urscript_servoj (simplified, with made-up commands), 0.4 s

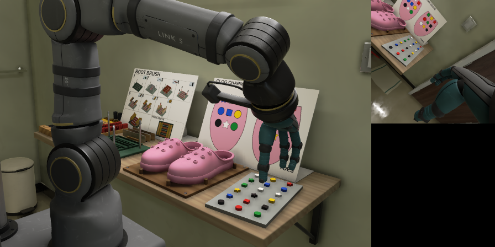R joints 68 -8 -8 112 37 70 -88, 237 -287 221, 0 0 -100, 100 1 0, 66, tips 13 -1 105, 20 76 106, 5 80 105. Torso joints 531. Base. Camera -238 -530 420, 71 67 -24, 69 -72 3
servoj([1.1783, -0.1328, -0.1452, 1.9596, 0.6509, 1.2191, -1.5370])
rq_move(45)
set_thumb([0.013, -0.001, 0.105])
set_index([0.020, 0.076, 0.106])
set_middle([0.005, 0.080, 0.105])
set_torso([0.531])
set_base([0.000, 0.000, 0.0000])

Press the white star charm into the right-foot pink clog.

servoj([1.0163, -0.0907, 0.0192, 2.0441, 0.6940, 0.9686, -1.4097])
rq_move(152)
set_thumb([0.013, 0.018, 0.105])
set_index([0.020, 0.058, 0.106])
set_middle([0.005, 0.061, 0.105])
